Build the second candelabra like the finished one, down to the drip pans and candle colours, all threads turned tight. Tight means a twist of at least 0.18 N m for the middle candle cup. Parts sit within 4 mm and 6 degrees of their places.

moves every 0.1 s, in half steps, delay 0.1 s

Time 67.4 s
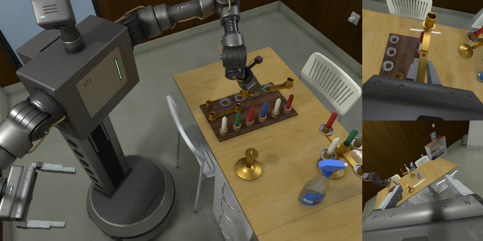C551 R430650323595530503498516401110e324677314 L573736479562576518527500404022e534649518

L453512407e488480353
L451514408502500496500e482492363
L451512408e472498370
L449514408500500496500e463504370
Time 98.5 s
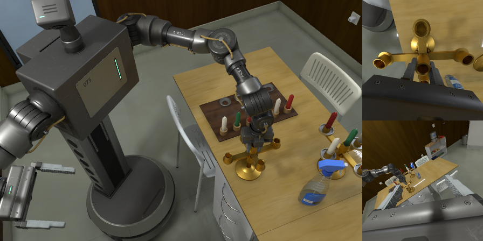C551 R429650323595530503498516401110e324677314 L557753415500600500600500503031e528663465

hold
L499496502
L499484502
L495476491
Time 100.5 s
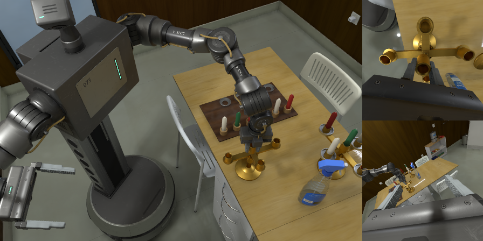C551 R429650323595530503498516401110e324677314 L556750414500600500600500503031e527661464

L503506508
L501506503
L499510502
L500512500
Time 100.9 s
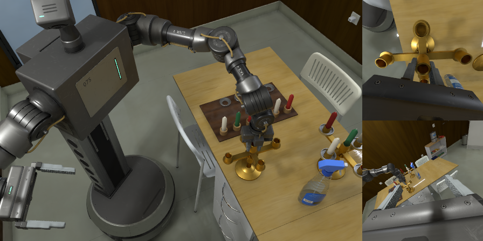C551 R429651323595530503498516401110e323677314 L557752415500600500600500503031e528662465

L500510500
L500504500
hold
hold
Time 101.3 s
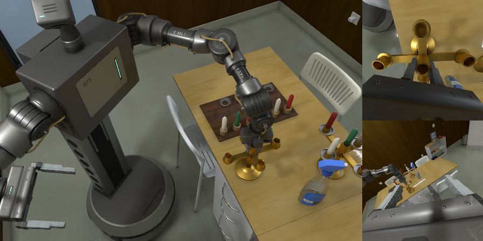C551 R430650323595530503498516401110e323677314 L557754415500600500600500503031e528663465

L500500500
L500504500498500499521
hold
L501502498500500500500
hold
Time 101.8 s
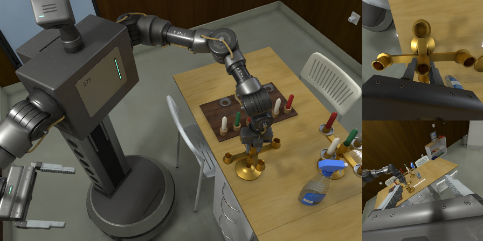C551 R429650323595530503498516401110e323677314 L557755415500600499600500503037e528663466

L500500500
hold
hold
hold
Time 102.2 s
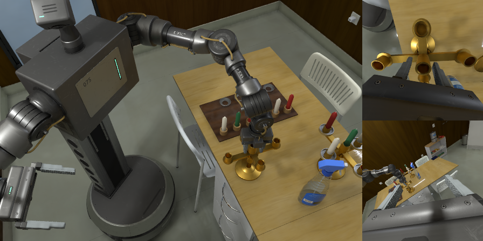C551 R429651322595530503498516401110e323677314 L557755415500600500600500503052e528664465

hold
hold
hold
L499482506
L500470509
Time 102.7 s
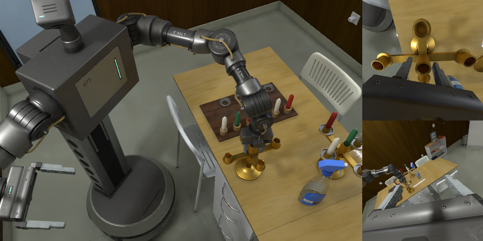C551 R429651323595530503498516401110e323677314 L557755415500600500600500503052e528663465

L499488506
L498518504
L499522502
hold
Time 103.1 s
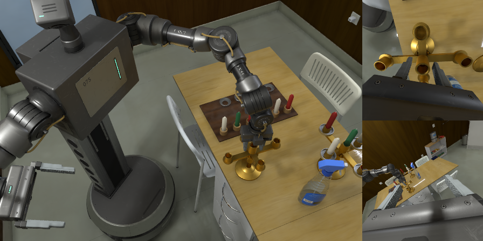C551 R429650323595530503498516401110e323677314 L557754417500600500600500503052e529662467

hold
L499498502500500500460
L499498502500500500460
L500500500500500500460
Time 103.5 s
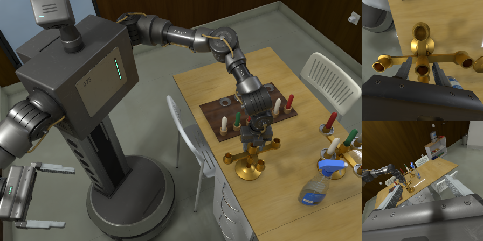C551 R429650323595530503498516401110e323677314 L557754417500600500600500503048e529663467

L501500498500500500460
hold
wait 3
L500502500
L500502500500508500500
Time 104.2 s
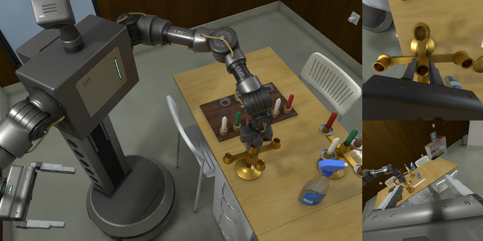C551 R429650323595530503498516401110e323677314 L557754417500600500600500503031e529663467

L499504497500544500500
L500504500500584500500
L500504500500602500500
L500504500500608500500
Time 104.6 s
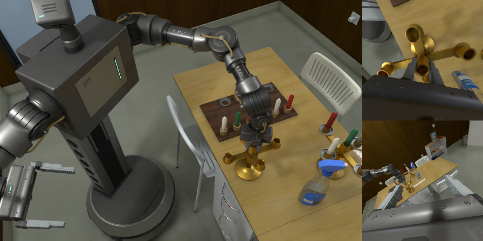C551 R429650323595530503498516401110e323677314 L557754417500600500596500472031e528661466

L500504500500608500500e497494497
L498504499500608500500e500502500
L498504499500608500500e500500500
L498504499500608500500e500500500
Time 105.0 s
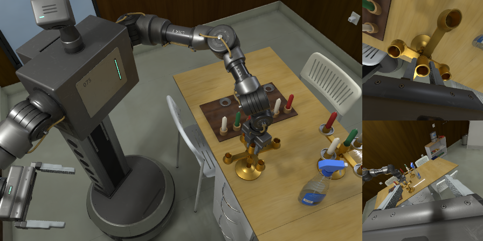C551 R429651323595530503498516401110e324677314 L557754417500600500547500412031e528659466

L498504499500608500500e503504503
L499504502500608500500e500504500
L499504502500606500500e500502500
L499504502500608500500e501502503
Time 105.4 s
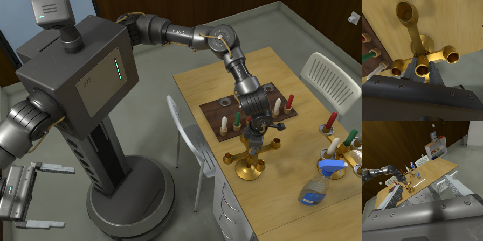C551 R429650323595530503498516401110e323677314 L557754417500600500470500404031e528659466

L499504502500608500500e501504503
L499504502500608500500e500504500
L499504502502606501500e498500495
L499504502500606500500e500500500
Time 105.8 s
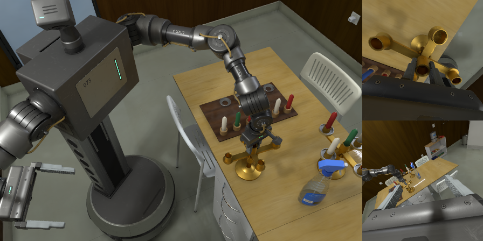C551 R429650323595530503498516401110e324677314 L557754416500600500411500455031e528659466

L499504502500608500500e500504500
L501504503500606500500e500502500
L501504503501608498500e500502500
L501504503501608498500e500502500
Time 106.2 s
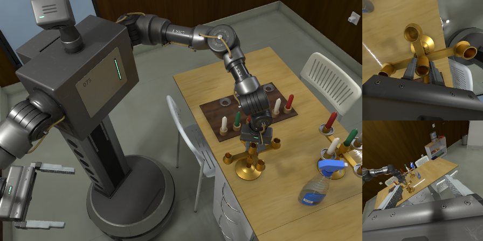C551 R429650323595530503498516401110e324677314 L557754416500600500405500531031e528659466

L501504503500608500500
L502504501500600500500
L502504501500564500500
L502504501500524500500
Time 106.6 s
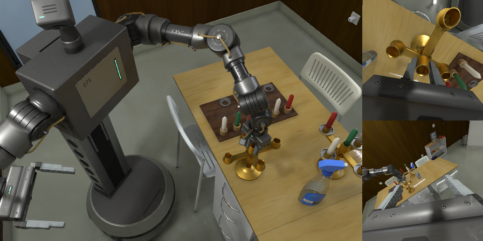C551 R429650323595530503498516401110e324677314 L557754416500600500454500589031e527657465

hold
hold
L502504501501500498512
hold
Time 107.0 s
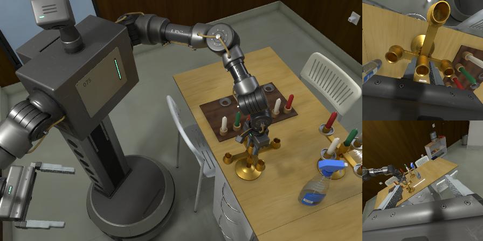C551 R429650323595530503498516401110e324677314 L557754417500600500464500593031e527656465

hold
hold
L502500501500492500500
L499498502500454500500
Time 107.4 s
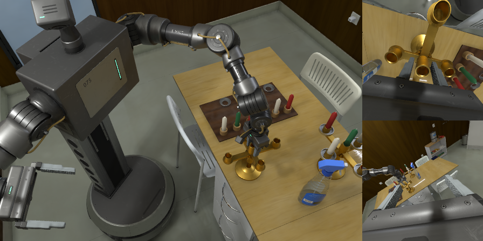C551 R430651323595530503498516401110e324677314 L557755416500600500464500593043e527656465

L499498502500414500500
L500500500500396500500
L502502501498392499500
L499502502500390500500
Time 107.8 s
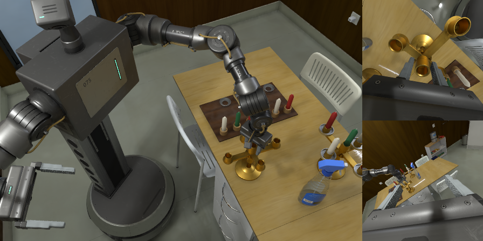C551 R429650323595530503498516401110e324677314 L557755416500600500422500562043e528660466

L501500503500390500500
L500500500500390500500
L500498500500392500500e502510501
L498500499500392500500
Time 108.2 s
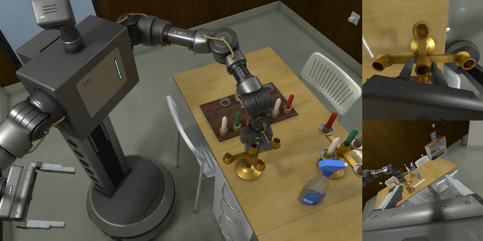C551 R429650323595530503498516401110e324677314 L557755417500600500401500485043e529665467

L501500498500392500500e499504497
L499500502500392500500e502500501
L500498500500392500500e502496501
L500500500500392500500e501498498
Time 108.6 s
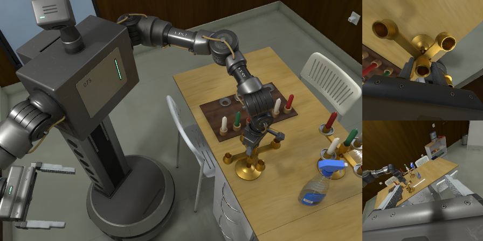C551 R429651323595530503498516401110e324677314 L557755417500600500443500418043e529666467

L500500500500392500500e503500499
L500500500500390500500e503498499
L499502502500392500500e499504502
L500498500500392500500e502502501
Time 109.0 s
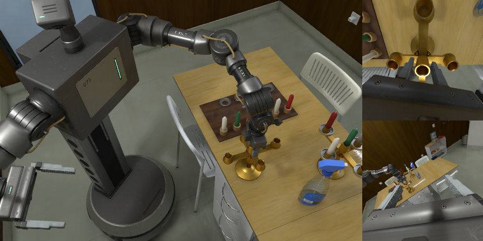C551 R429650323595530503498516401110e324677314 L557755417500600500520500402043e529666467

L500500500500390500500e500500500
L500500500500390500500e498498499
L500500500500392500500e503498499
L499500502500390500500e504498502
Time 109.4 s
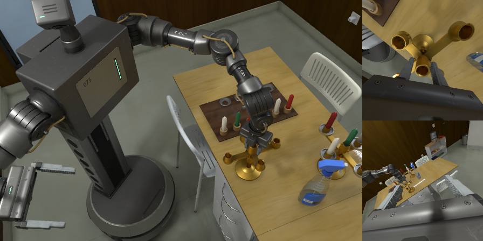C551 R429650323595530503498516401110e323677314 L557755417500600500585500447043e529666467

L499500502500390500500
L502498501500390500500e500502500
L502500501499392502500e503494499
L500500500500392500500e501494498
